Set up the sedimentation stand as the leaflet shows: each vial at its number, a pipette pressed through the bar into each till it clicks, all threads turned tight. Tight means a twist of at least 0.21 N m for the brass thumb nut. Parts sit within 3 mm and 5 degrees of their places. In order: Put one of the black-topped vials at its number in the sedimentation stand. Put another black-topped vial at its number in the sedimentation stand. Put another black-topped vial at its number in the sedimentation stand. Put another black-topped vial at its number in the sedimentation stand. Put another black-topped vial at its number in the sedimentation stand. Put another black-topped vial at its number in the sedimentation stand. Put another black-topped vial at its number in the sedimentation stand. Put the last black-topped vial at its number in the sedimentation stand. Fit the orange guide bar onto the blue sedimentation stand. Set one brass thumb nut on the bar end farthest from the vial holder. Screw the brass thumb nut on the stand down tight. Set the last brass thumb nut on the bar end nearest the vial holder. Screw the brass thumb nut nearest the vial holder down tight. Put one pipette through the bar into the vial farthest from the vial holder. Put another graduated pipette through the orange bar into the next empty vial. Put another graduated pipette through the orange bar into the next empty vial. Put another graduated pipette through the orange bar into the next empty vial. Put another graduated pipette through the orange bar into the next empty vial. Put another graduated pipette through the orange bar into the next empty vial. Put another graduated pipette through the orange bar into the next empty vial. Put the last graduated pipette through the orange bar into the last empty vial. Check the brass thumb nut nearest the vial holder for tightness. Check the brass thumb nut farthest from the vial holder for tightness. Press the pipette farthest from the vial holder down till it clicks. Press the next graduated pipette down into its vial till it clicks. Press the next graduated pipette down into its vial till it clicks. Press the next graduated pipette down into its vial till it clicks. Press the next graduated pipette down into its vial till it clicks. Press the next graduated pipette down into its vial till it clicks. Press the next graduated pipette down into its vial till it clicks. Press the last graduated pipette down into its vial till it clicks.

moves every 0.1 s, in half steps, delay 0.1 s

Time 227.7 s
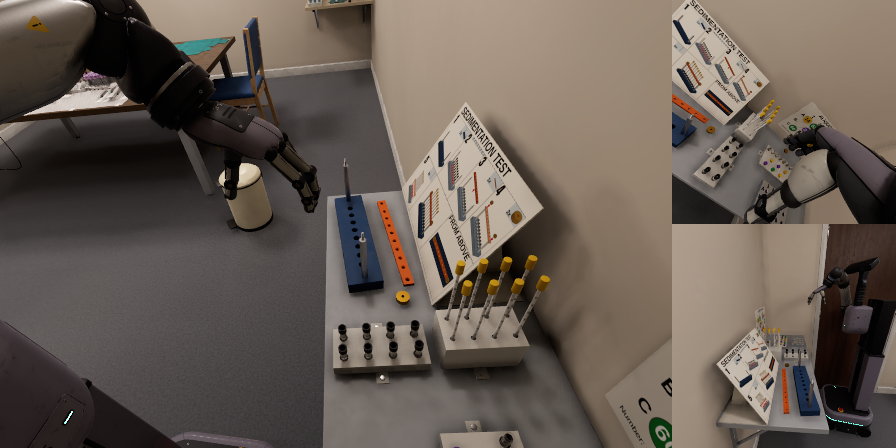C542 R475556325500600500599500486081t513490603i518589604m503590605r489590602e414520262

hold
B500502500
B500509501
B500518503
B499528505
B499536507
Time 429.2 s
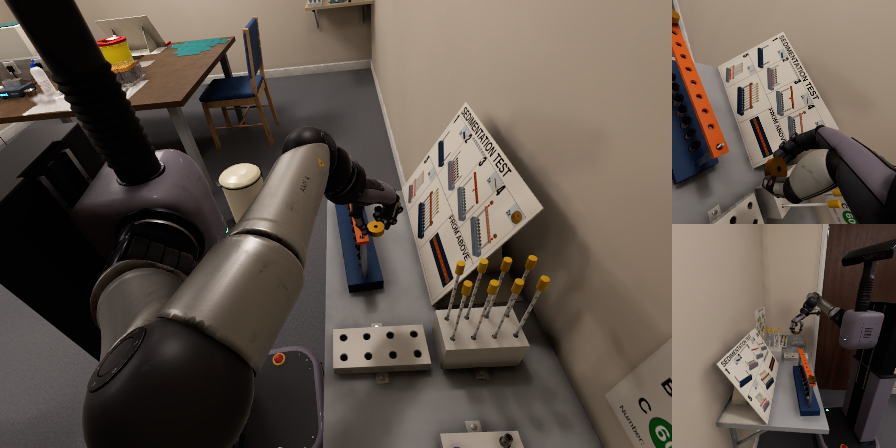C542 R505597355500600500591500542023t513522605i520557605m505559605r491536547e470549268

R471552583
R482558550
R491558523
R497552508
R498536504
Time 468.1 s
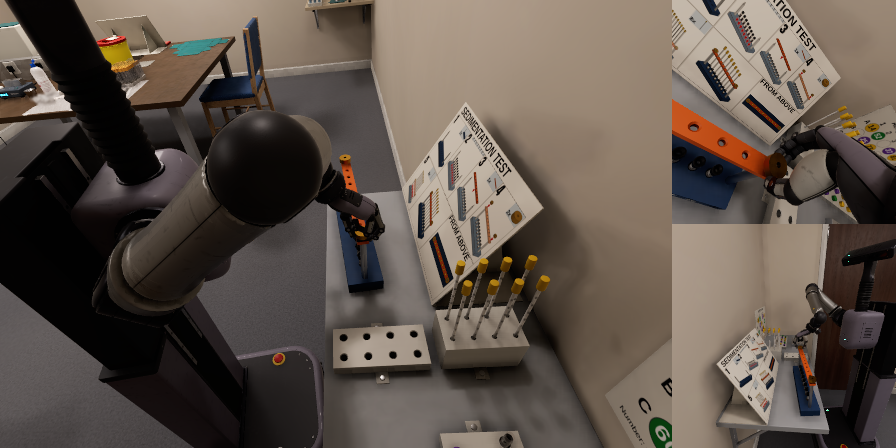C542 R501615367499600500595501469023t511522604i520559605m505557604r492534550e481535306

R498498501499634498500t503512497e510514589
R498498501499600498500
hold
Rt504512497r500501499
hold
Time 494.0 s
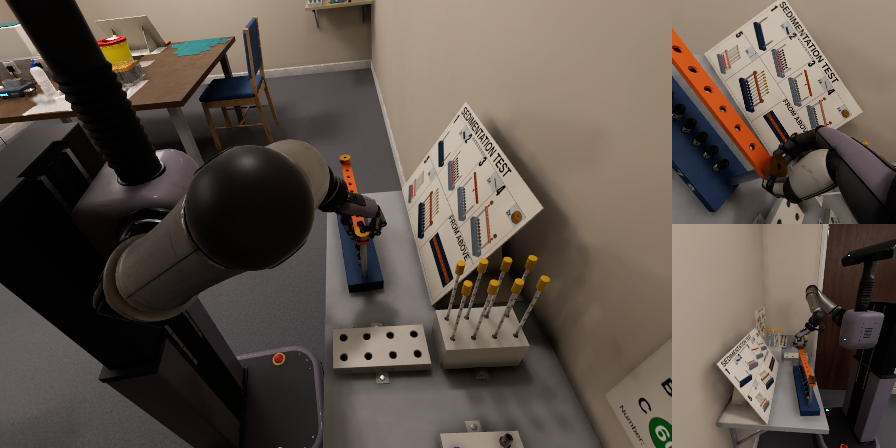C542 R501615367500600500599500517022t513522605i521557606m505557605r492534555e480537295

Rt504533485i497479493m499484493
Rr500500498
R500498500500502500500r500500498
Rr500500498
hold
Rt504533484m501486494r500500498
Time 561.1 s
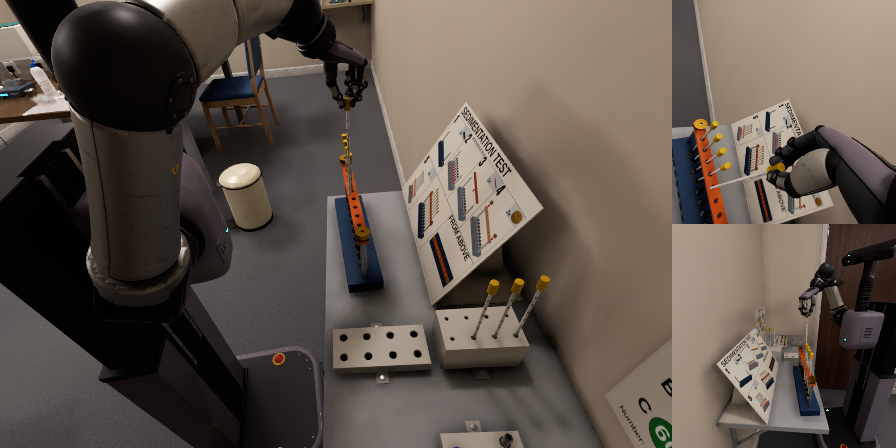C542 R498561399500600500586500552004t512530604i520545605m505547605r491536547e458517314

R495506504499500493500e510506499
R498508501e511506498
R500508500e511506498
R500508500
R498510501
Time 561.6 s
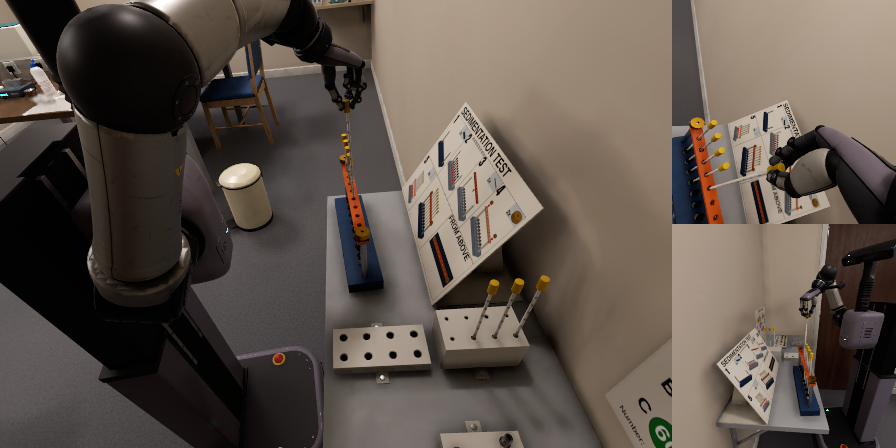C542 R498562399504600499586497552004t512530604i520545605m505547605r491536547e459518313

R498512501
R498514501
R498512501
hold
hold
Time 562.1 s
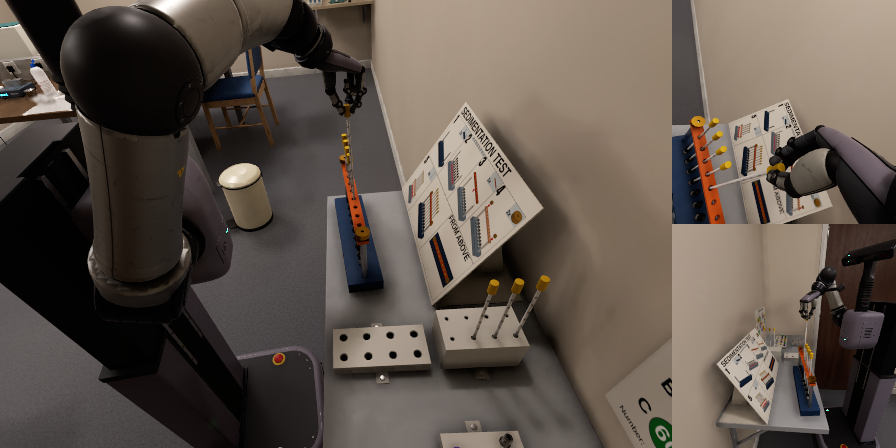C542 R498564399504600499586497552004t512530604i520545605m505547605r491536547e460518313

hold
hold
R501518502
R501540502
R501572502
R500596500e509504513
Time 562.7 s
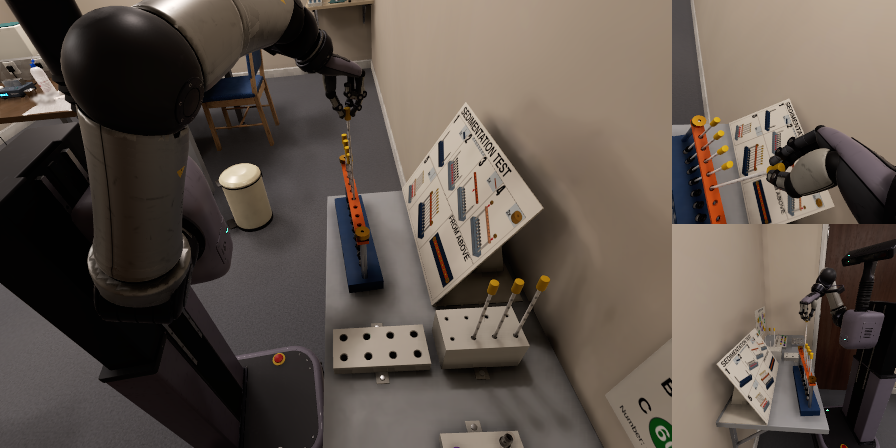C542 R498568399504600499586497552004t512530604i520545605m505547605r491536547e460518314

R500614500e511504522
R500620500e512506529
R497610500e507504533
R497594500i499497499m500491496e505504533
R497566500e504504526
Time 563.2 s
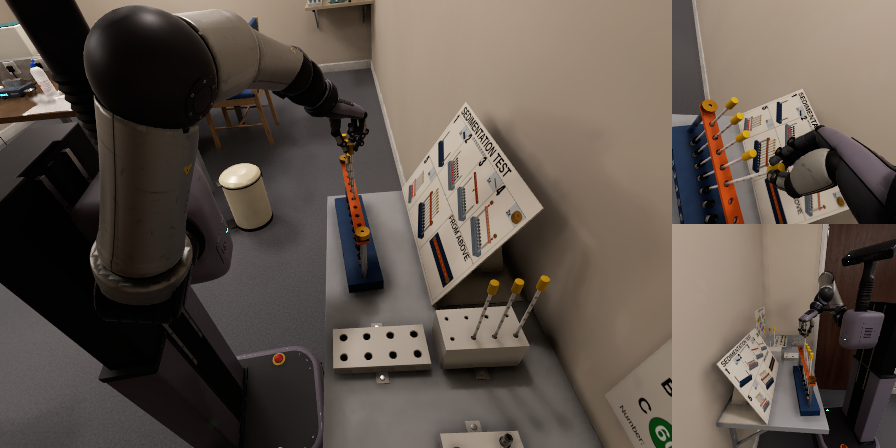C542 R498588399504600499586497551004t512530604i520545605m505547605r491536547e461519319

R498540501
R500520500
R500508500
hold
hold
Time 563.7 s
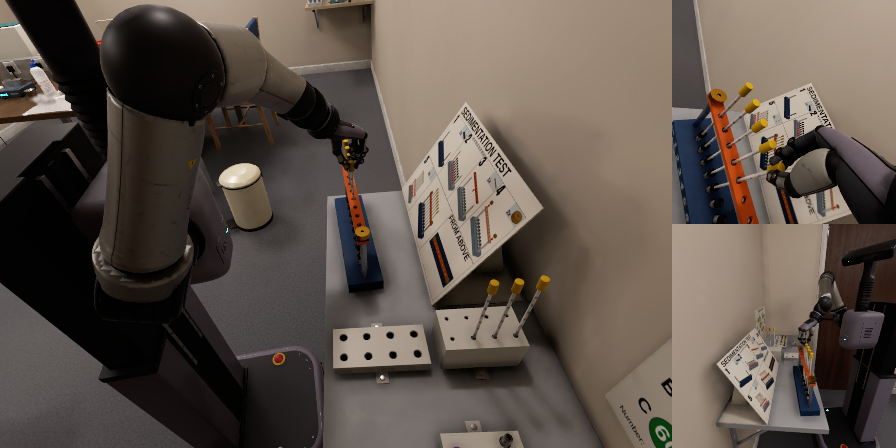C542 R498595399504600499586496552004t512530604i520545605m505547605r491536547e462519321

Rt500508497i499497499m500493496
R500500500t500503499i500499500m500498499
Rt500499500i500501500m500501500
Rt500498500i500503500m500502500
Rt500497500i500504500m500503500
Rt500496500i500505500m500504500
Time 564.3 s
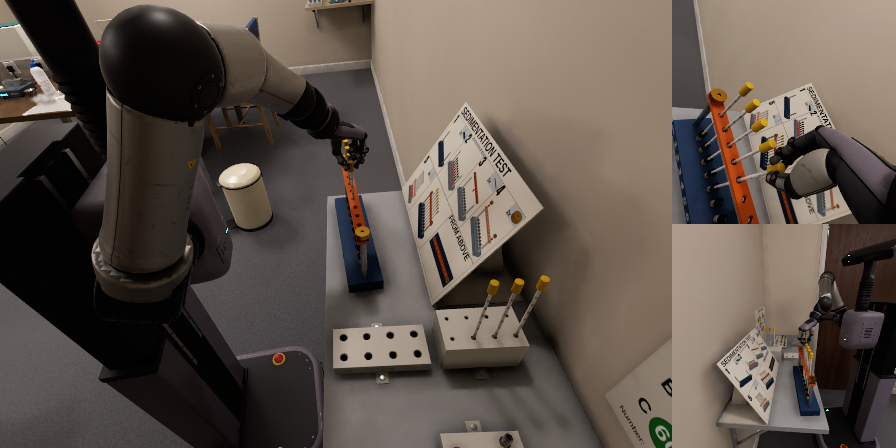C542 R498595399504600499586497552007t512528604i520546605m505549605r491536547e462519321

Rt500493500i500509500m500508500r500499504
Rt500496500m500506500
Rr500499504
R498496501r501499504
R500480500r501499504
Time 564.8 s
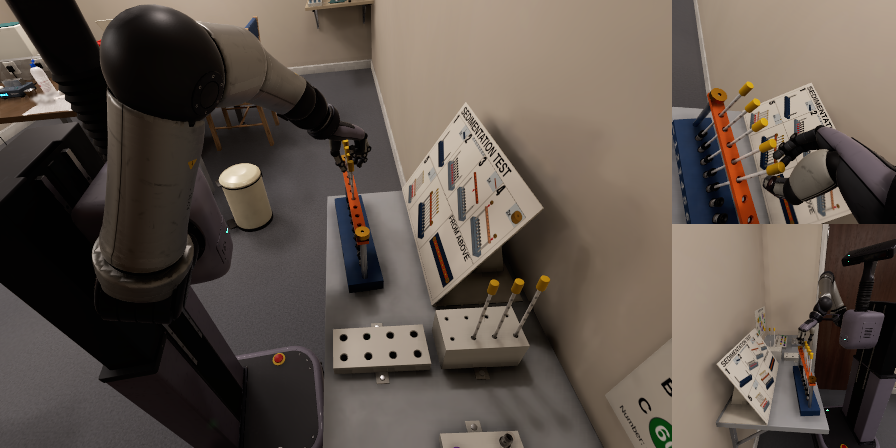C542 R498595399504600499586497552021t512522604i520556605m505556605r491535551e462519321

R502460496
R516440476
R532432448r500500501
R552440416e511512403
R565458391e512520389
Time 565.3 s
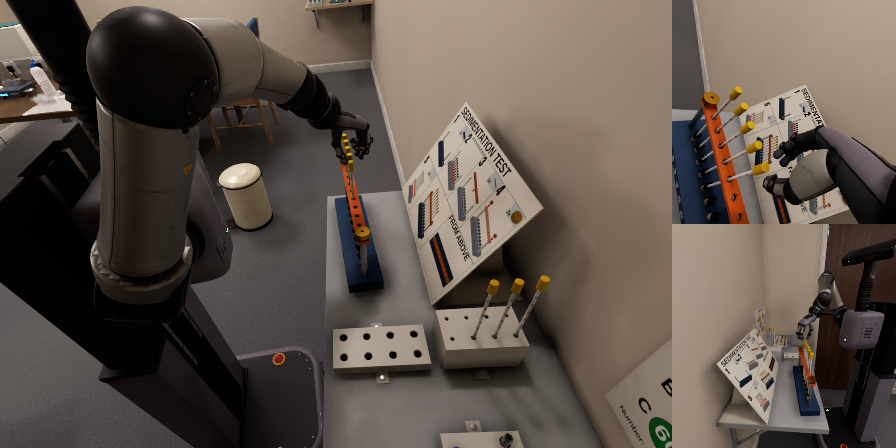C542 R499588397504600499586497552022t512522604i520556605m505557605r492534555e461519315

R573478376e516530383
R578494372e513538383
R578504370498494501500e514550385
R578510370498488501500e514564385
R578512370498478501500e516578383
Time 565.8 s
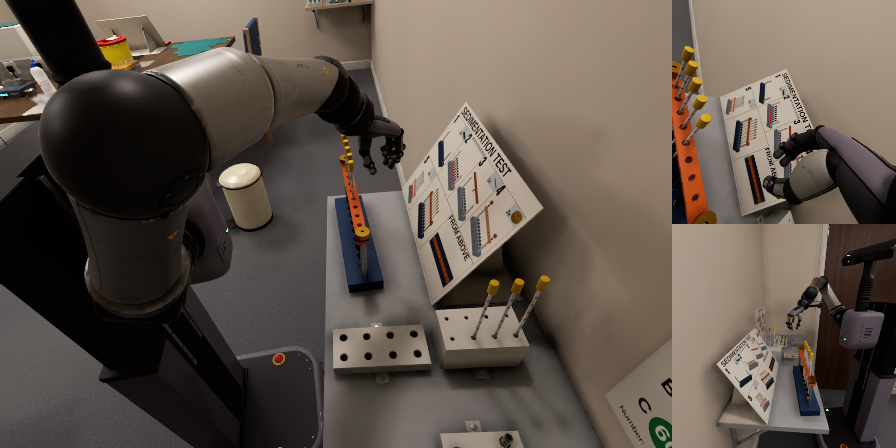C542 R513583375504600500585497552022t512522604i520556605m505557605r492534555e464524294

R578512370500470503500
R581512370500462503500
R581512370498458504500
R581512370498458504500
R579516371498458504500
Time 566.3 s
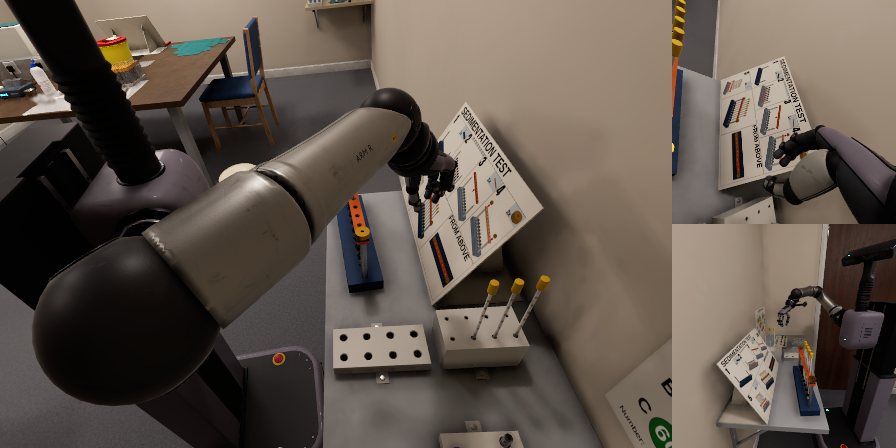C542 R530585347502600500572499569022t512522604i520556605m505557605r492534555e467543271

R579526374500464503500
R575540382500470500500
R562556404e517558480
R546568428499490498500
R527566458
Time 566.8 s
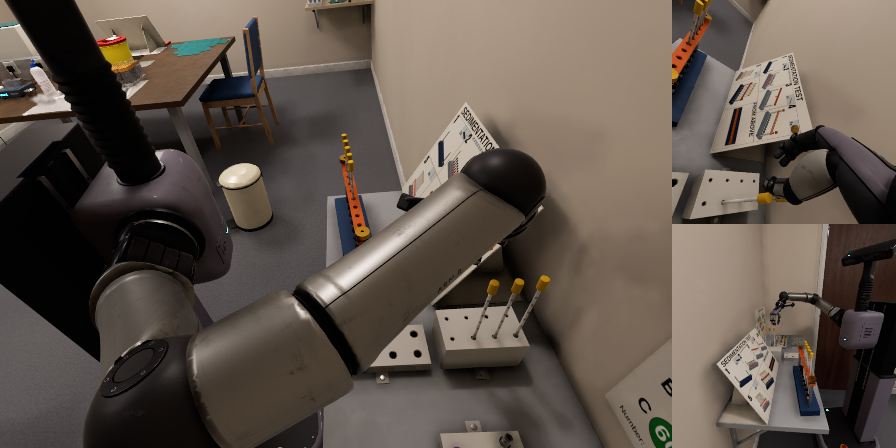C542 R543591327500600501558499582022t512522604i520556605m505557605r492534555e470553266

R513556481
R503538495
hold
hold
hold
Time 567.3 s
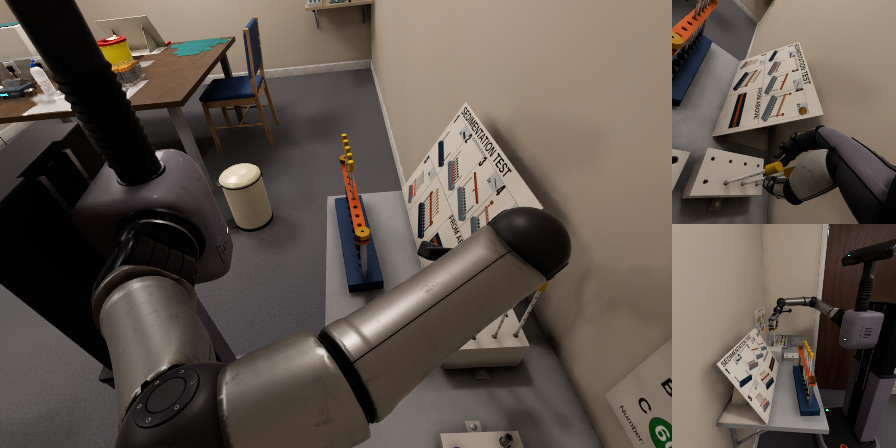C542 R547601321500600500556500583022t512522604i520556605m505557605r492534555e471558264

hold
hold
hold
hold
R497496503
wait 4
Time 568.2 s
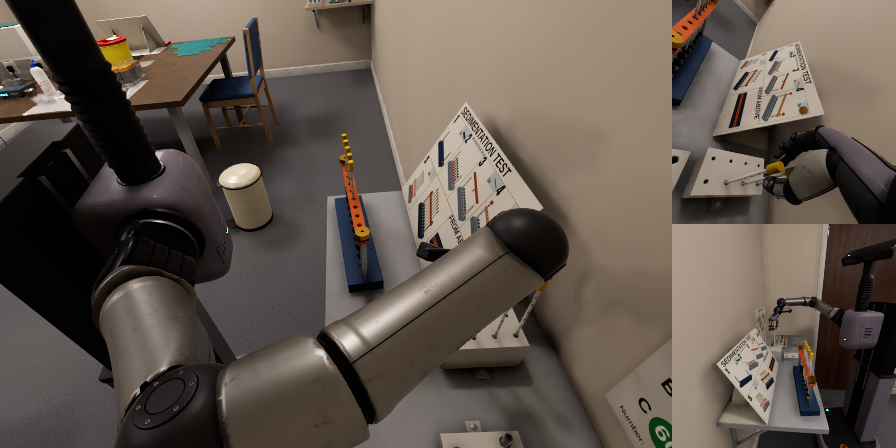C542 R546601321500600500556500583022t512522604i520556605m505557605r492534555e471558264

Rt500504500i500496500m500495500
hold
Ri500496500m500495500
Rt500504500i500496500m500495500
Ri500496500m500495500
Rt500503500i500496500m500495500
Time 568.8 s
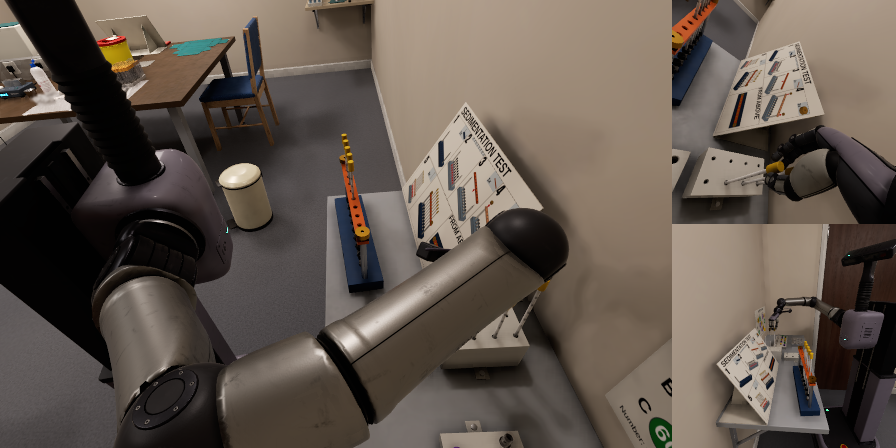C542 R546601321500600500556500583010t512527604i520551605m505549605r492534555e471558264

Rt500504500i500496500m500495500
Rt500499500i500495500m500494500
Rt500501500i500499500m500499499
Rt501506498i499498499m500498498
Rt501513496i499498498m500497497r500500497
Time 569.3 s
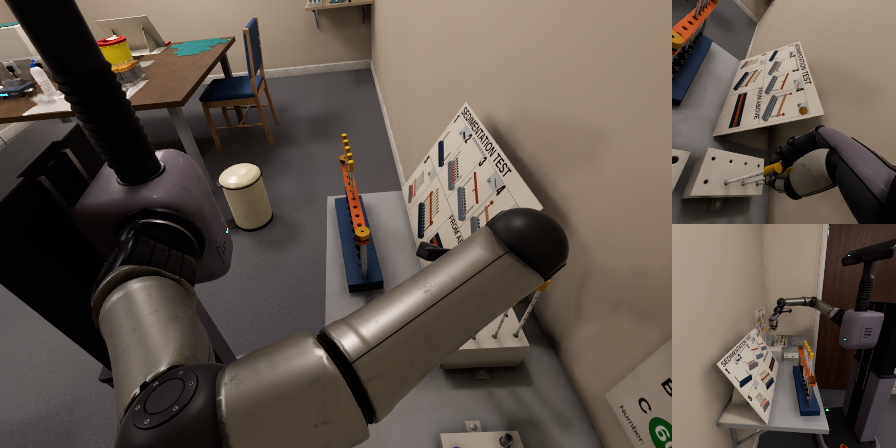C542 R546601321500600500556500583007t512527605i520547606m505545606r492534555e471558264

Rt502515495i499496498m500495497
R498488504t501512496i499495498
R498468504i499494498m499494497r500500498
R500444503r500500498
R498424501r500500498
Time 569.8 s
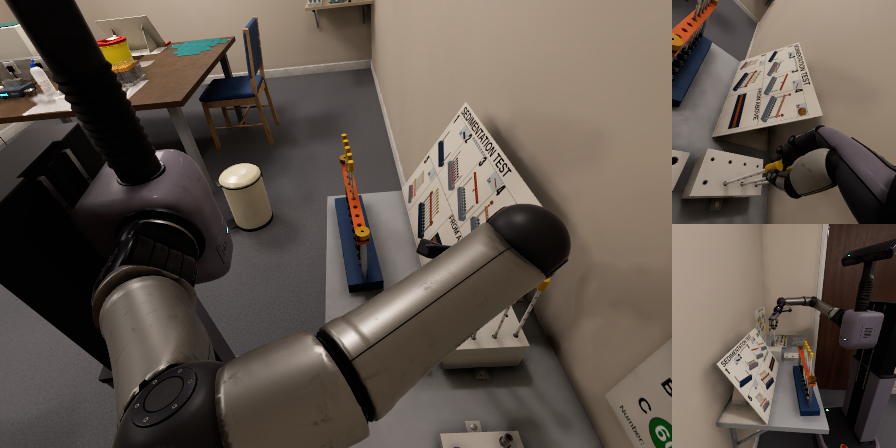C542 R546599321500600500556500583004t513530604i520548605m505546605r492534552e471558265

R498412501r500500498
R497408503
R497406503i498493498m500496499r500500498
R495404507
R484402522500504500500
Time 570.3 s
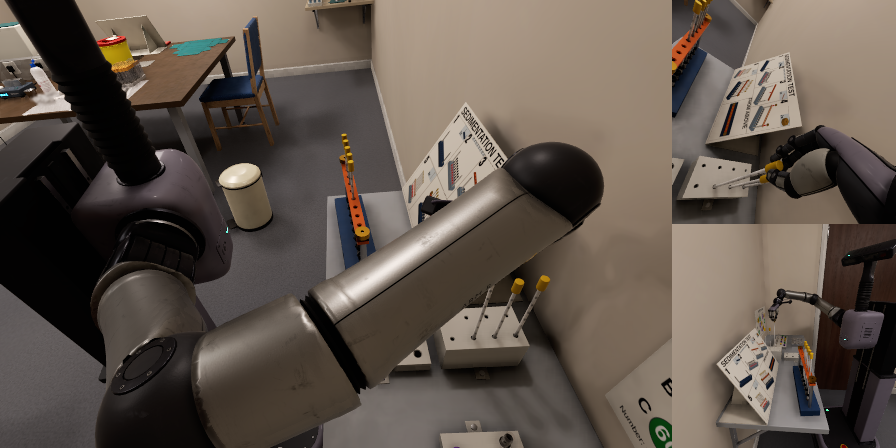C542 R546581321500600500556500583003t513530604i520548605m505544605r492534549e471551268

R467404547500508500500r500501499
R448410574500514500500e486454520
R433422597500518500500e483452523
R424436611500522500500t500511496r499501499
R417448619500524500500
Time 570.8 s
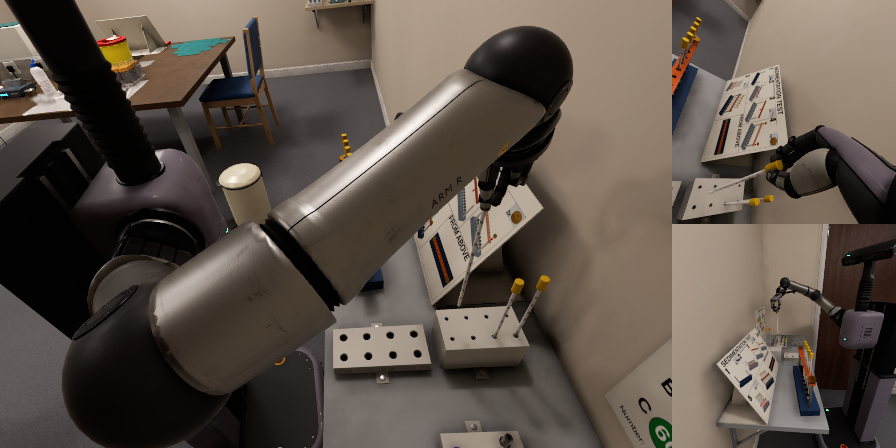C542 R538565334500600500563500578003t513530604i520548605m505544605r492535548e468542272

R417458621500526500500
R416462623500528500500
R416466626500528500500e473434560
R416468626500528500500e474434570
R416468626500526500500e474438578
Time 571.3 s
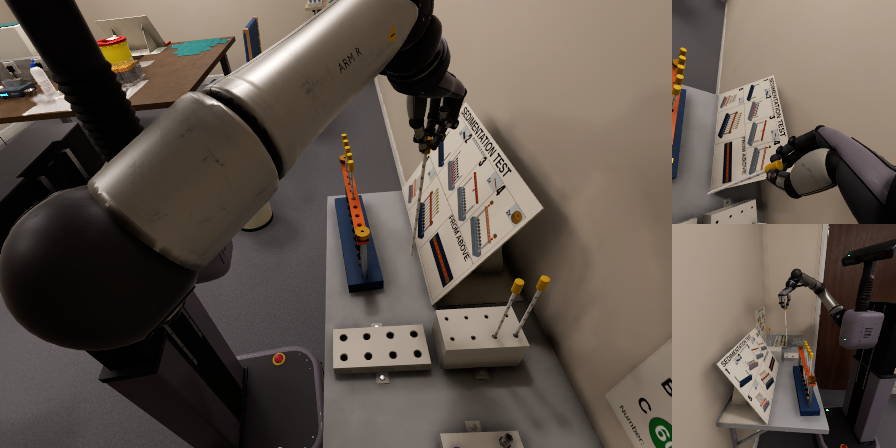C542 R524558355500600500574500567003t513531604i520548606m505544605r491536547e464532279

R416470626500526500500e483446581
R416474626501524502500e487454586
R415480628501520502500t499510497i498492497e496464588
R419496623501516502500e498470586
R425518612e495476580
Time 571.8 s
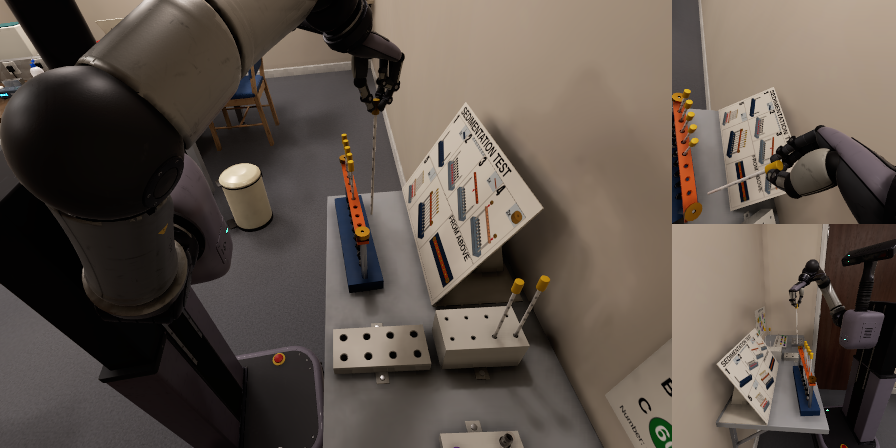C542 R506553380500600500585500553003t512530604i520548605m505544605r491536547e460521298

R440538586e494482561
R459548557e496490538
R478542530e499496520
R490528513e501500507
hold
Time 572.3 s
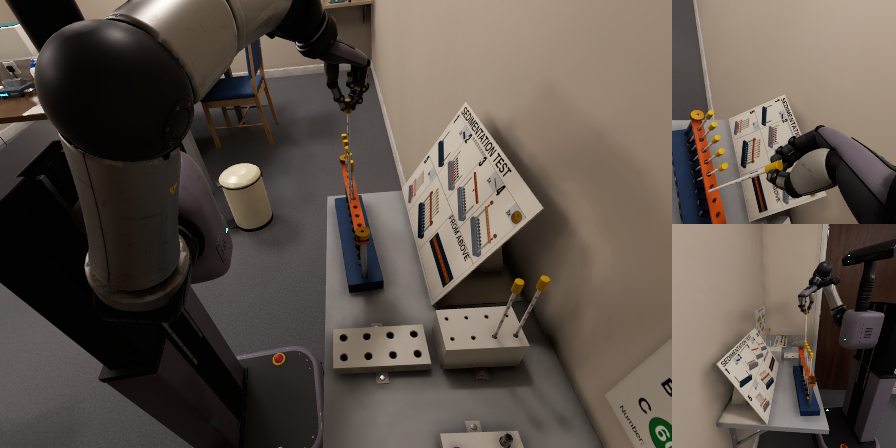C542 R498560392500600500586500552003t512530604i520548605m505544605r491536547e460518306

hold
R498502501
hold
R500500500
Rm500498499
hold
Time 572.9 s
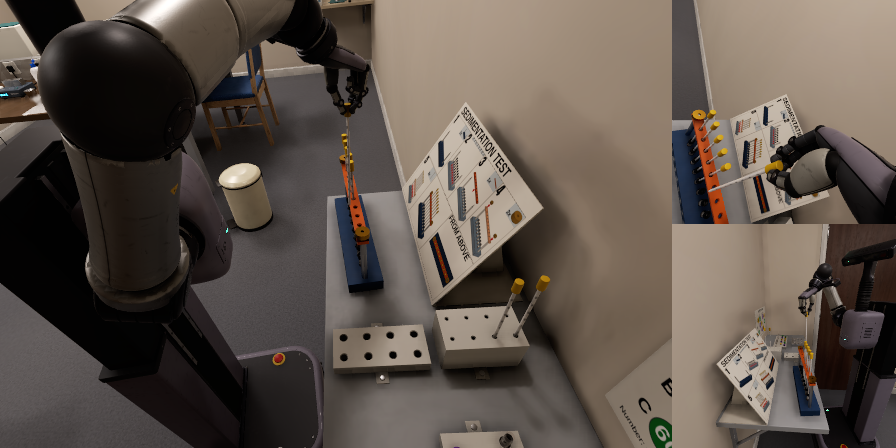C542 R498561392500600500586500552003t512530604i520548605m505544605r491536547e460519306

R502500499
hold
hold
hold
hold
R500500500502502496500
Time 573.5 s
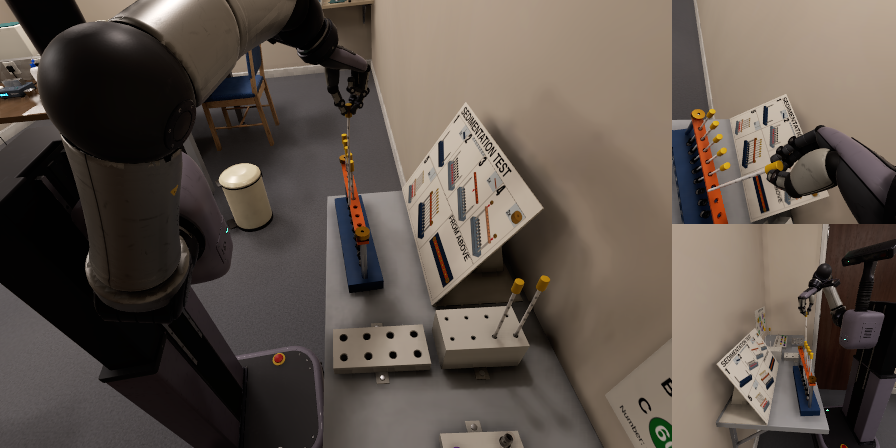C542 R499561392500600500586500552003t512530604i520548605m505544605r491536547e460519306

R500502500504502489500e497500490
R499504498504500486500i499491497m500497499
R497504500e508506488
R497506500e509506492
R500508500e512506495
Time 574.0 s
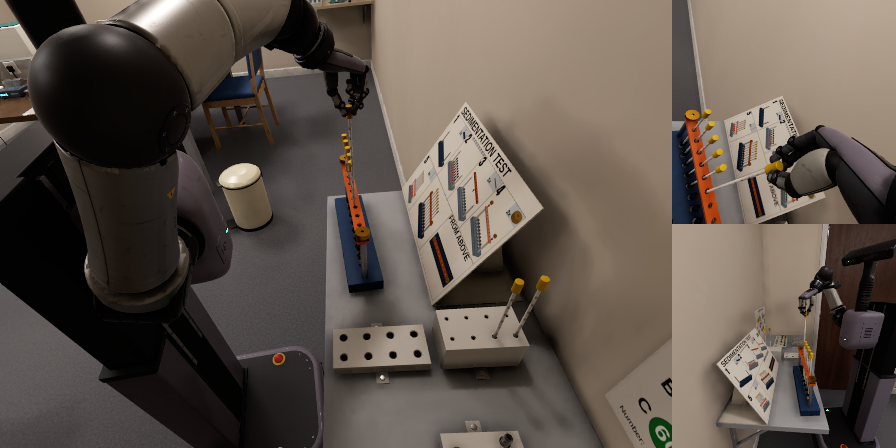C542 R499561391505600502586494551003t511530604i521547605m505545605r491536547e459519305

R501510502
R500510503
R498510501
R498512501
R500512500
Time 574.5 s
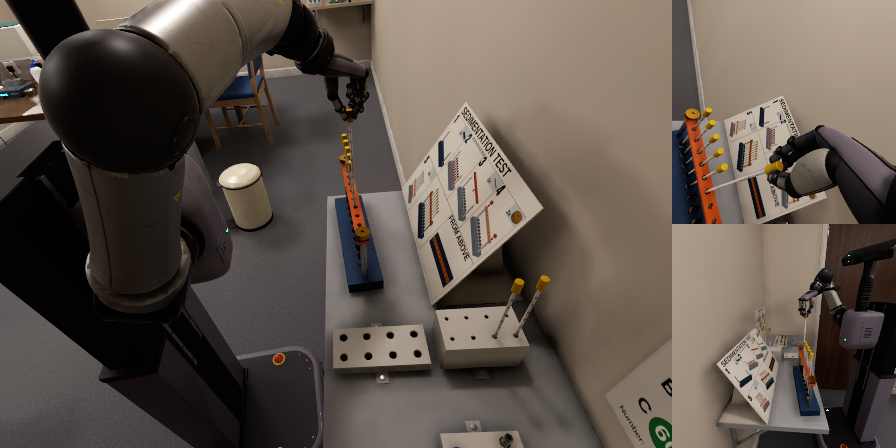C542 R499564391506600502586494551003t511530604i521547605m505545606r491536547e461519304

Rt502511497m500496498
hold
hold
hold
hold
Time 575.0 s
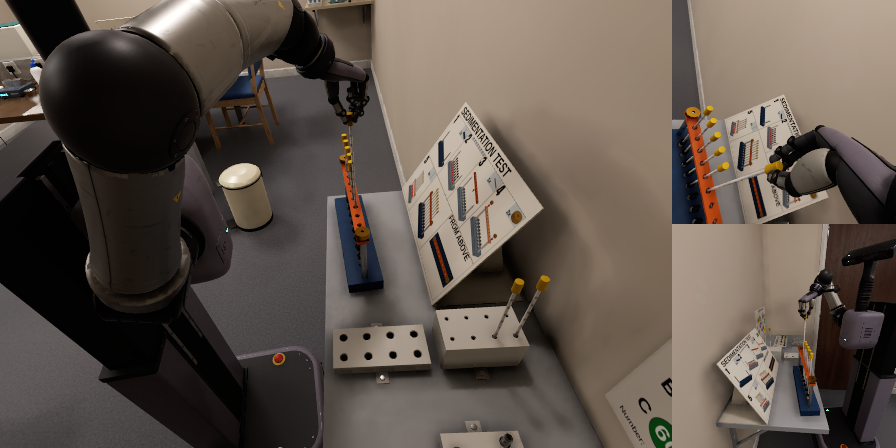C542 R499565391506600502586494551003t511530604i521547605m505545605r491536547e461519304

R498518501
R498540501
R498572501
R498596501e510504512
R498614501t503511496i497492496e514506519
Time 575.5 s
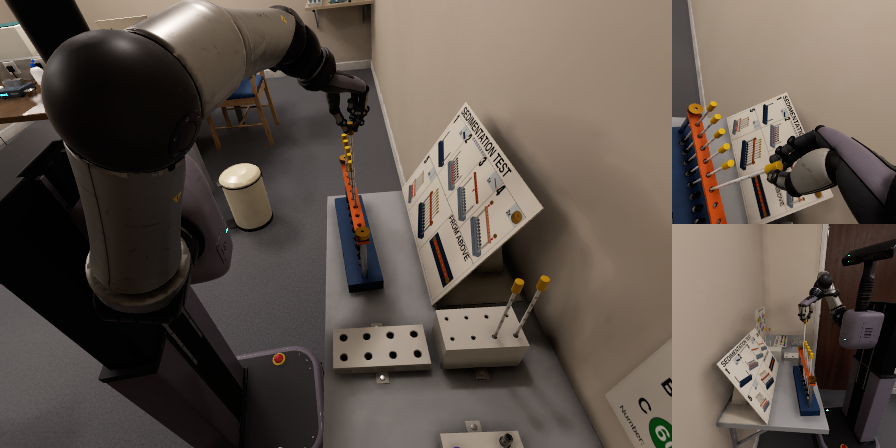C542 R499573391506600502586494551003t511530604i521547605m505545605r491536547e461520305

R498620501e517506525
R498610501e515504529
R497592500e512502529
R497566500e508502525
R498540501
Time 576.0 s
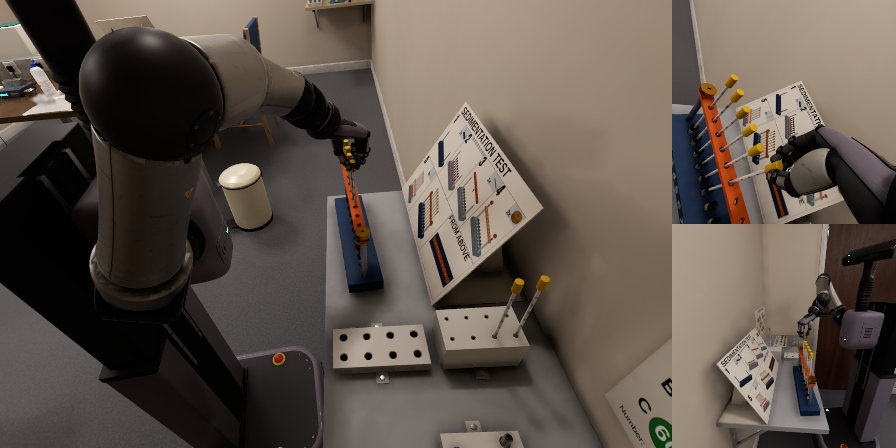C542 R499593391506600502586494551003t513530604i520548605m505544605r491536547e464520310

R498522501
hold
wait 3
R500502500t501506498i499495498m500499499
R500500500t500499500i500500501m500500501
Rt500498500i500502500m500502500
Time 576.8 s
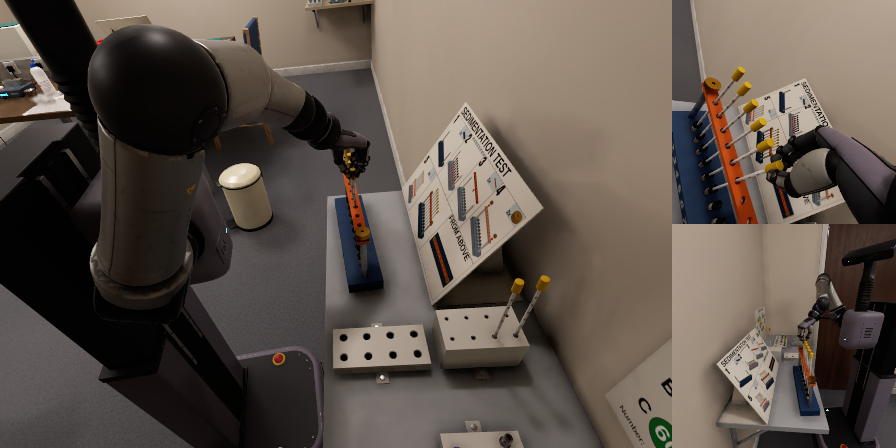C542 R499595391506600502586494551004t513530604i520549605m505544605r491536547e464520311

Rt500497500i500503500m500503500
Rt500497500i500504499m500505500
Rt500493500i500507500m500512500r500499502
Rt500495500i500505500m500510500r500499504
Rr500499504
Rr501499505
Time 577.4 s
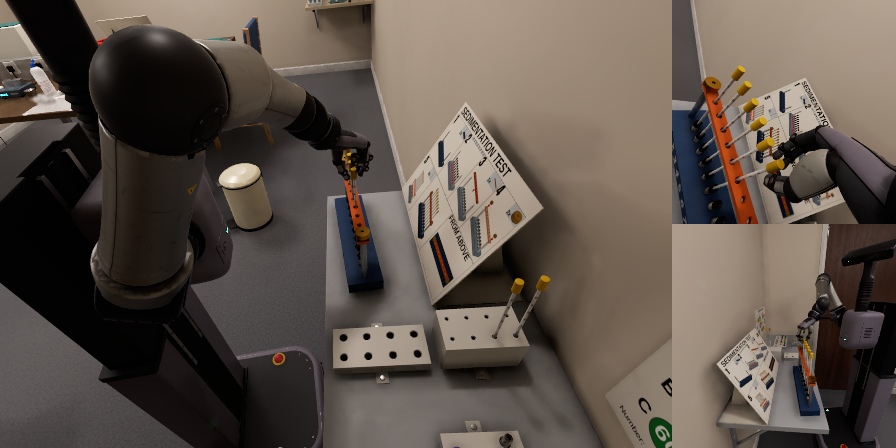C542 R499595391506600502586494551020t512523604i520556605m505555605r491535550e464520311

R500496503r501499504
R500480500r500499504
R503460497r500500502
R517442477
R535432454
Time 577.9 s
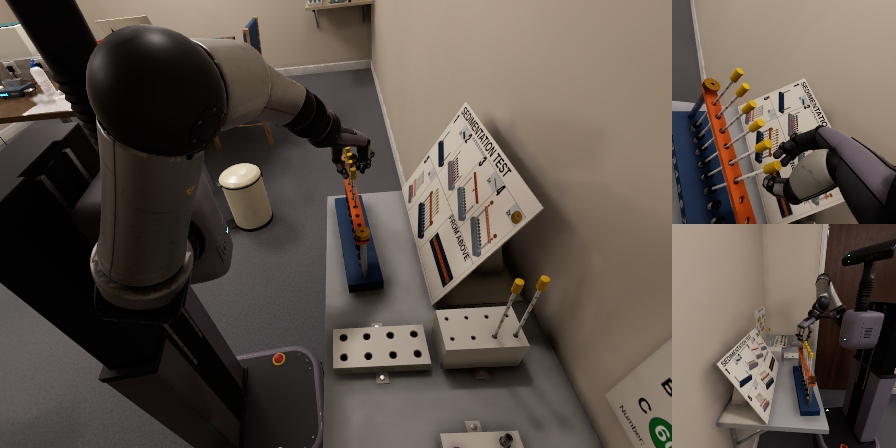C542 R499592391506600502586494551022t513522604i520556605m505557605r492534555e464520308

R557442425e507524410
R575458403e510536399
R586478389e515546395
R591494382e512552397
R591504382498492501500e514562400
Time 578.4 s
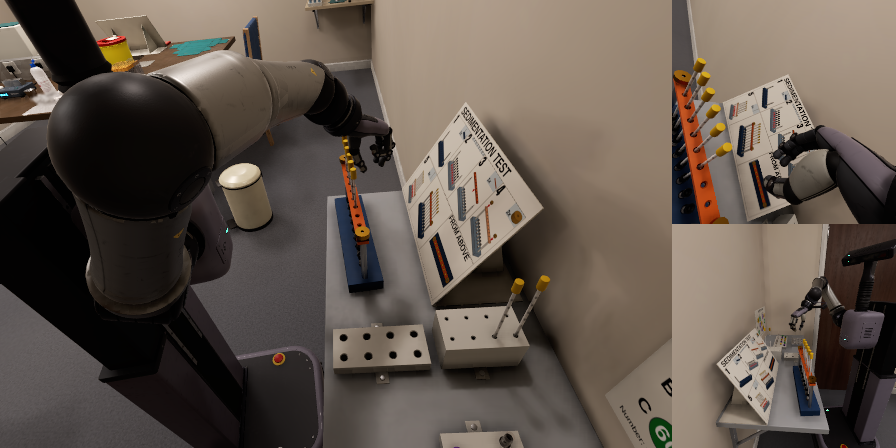C542 R509583378506600502586494551022t513522604i520556605m505557605r492534555e465525294

R591510382498484501500e514572403
R591510382497474503500e517582409
R593510381497466503500
R594510382495460504500
R594512382495458504500
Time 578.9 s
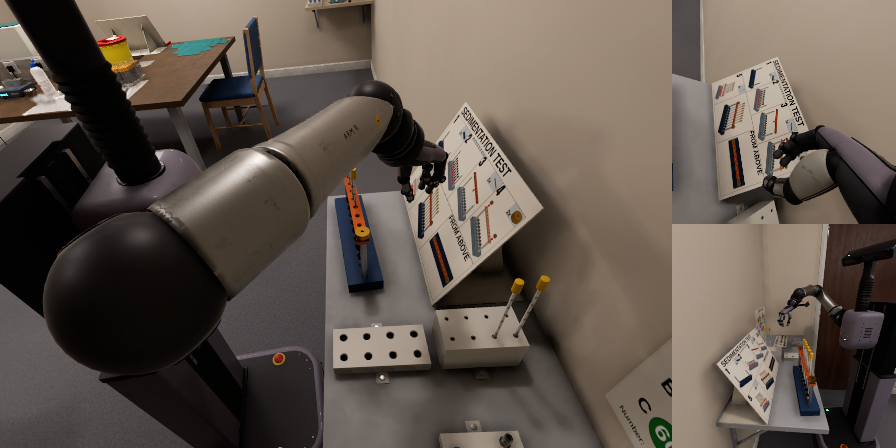C542 R528584353504600502578496562022t513522604i520556605m505557605r492534555e469541274

R595514384495458504500
R594518385495460504500
R592528389497466503500
R587542396498474501500
R570556416
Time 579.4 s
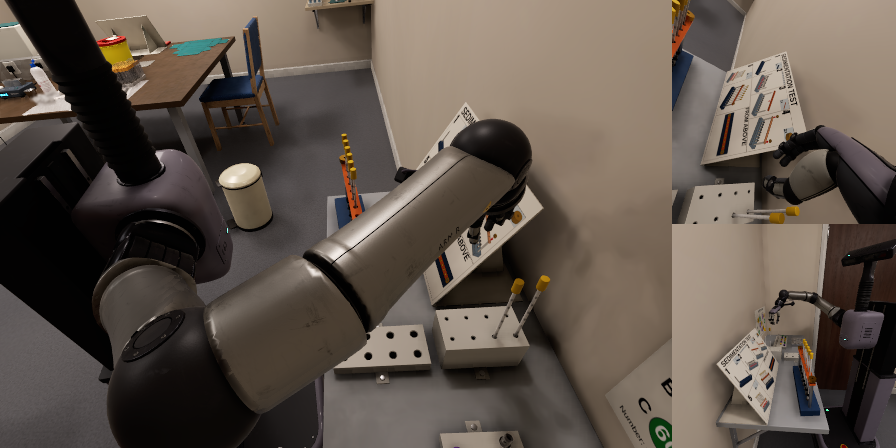C542 R546588331500600500560500580022t513522604i520556605m505557605r492534555e474552270

R553566439
R531564465e515536495
R514556483
R503536495
R500520500
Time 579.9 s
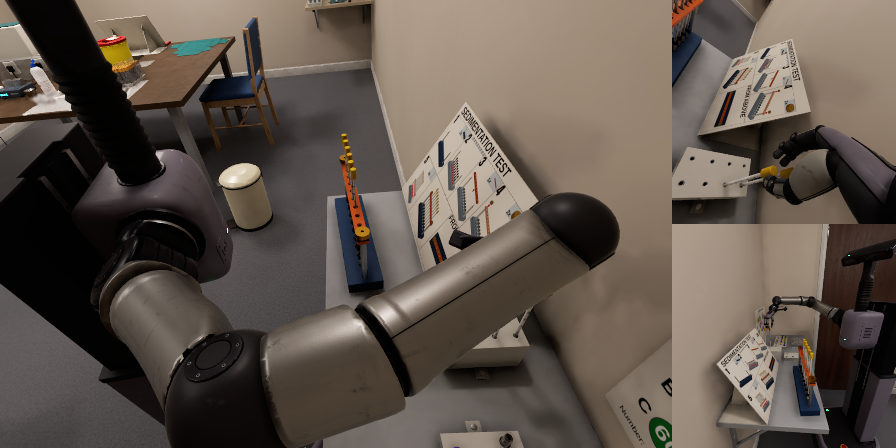C542 R555599321500600500556500583022t513522604i520556605m505557605r492534555e477559270

hold
hold
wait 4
R495498504
hold
hold
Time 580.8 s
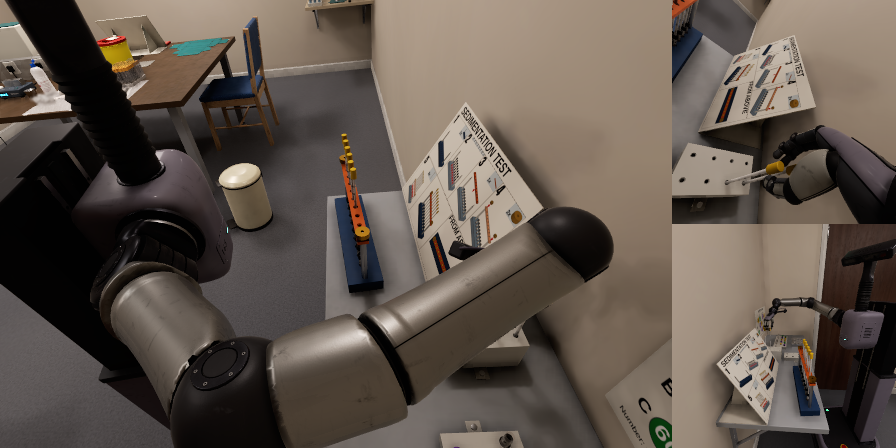C542 R555601321500600500556500583022t513522604i520556605m505557605r492534555e477559269

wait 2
R497496500
R499496498t500503500i500496500m500497500
Rt500504500m500496500
Ri500496500m500496500
Rt500503500i500495500m500496500
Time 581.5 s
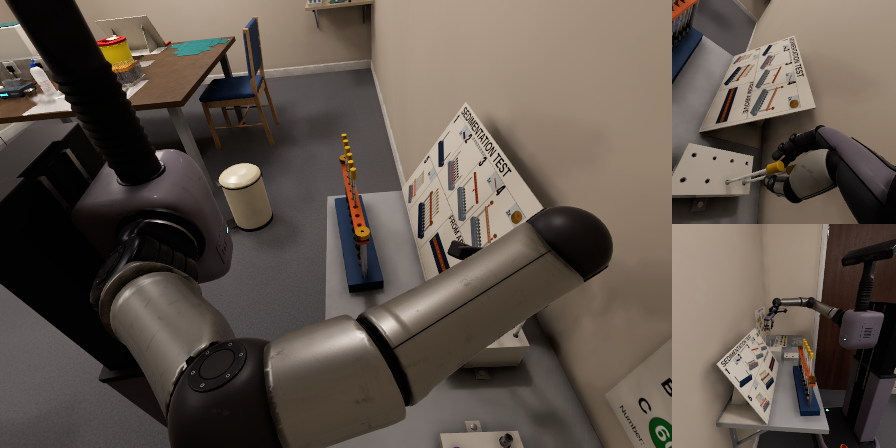C542 R555601321500600500556500583015t513525604i520553605m505553605r492534555e477559269

Rt500503500m500496500
Rt500503500i500495500m500496500
Rt500503500i500495500m500495500
Rt500503500i500495500m500495500
Rt500501500i499499500m500499500
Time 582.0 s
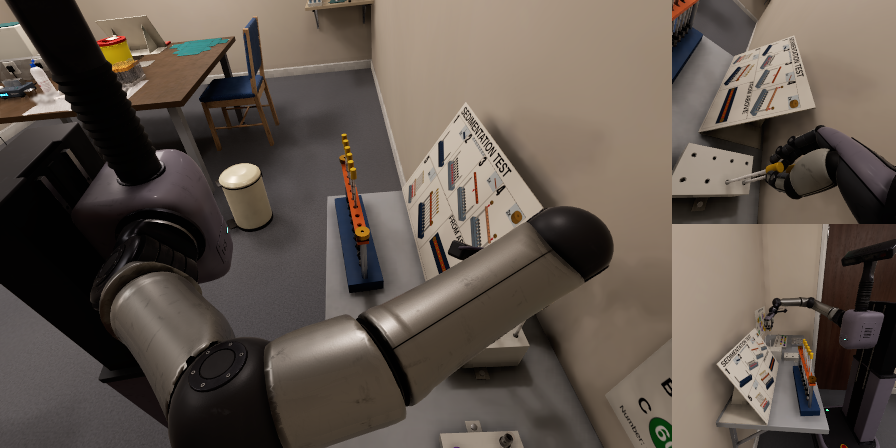C542 R555601321500600500556500583006t513528605i521547606m505548606r492534555e477559269

Rt500504499i499498499m500499499
Rt501509497i498496498m500497498r500500498
Rt501512496i498494497m500495497
R498496501r500500498
R497478503t501511496i499493497m500494497r500500498
R497456503i499493498r500500498
R497432503r500500498
R497418503i499494498r500500498
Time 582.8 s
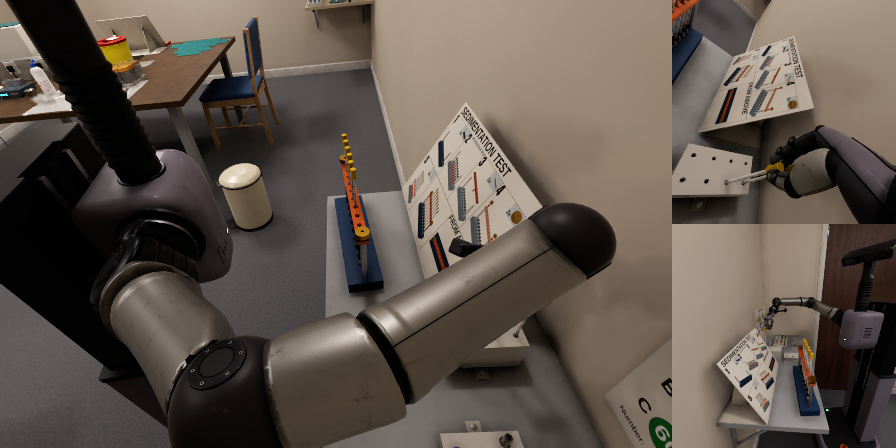C542 R555599321500600500556500583004t513530604i520546605m506548605r492534552e477558270

R497410503
R498406501r500500498
R497404505
R491404511500502500500
R474404531498506501500r500501498e492464518
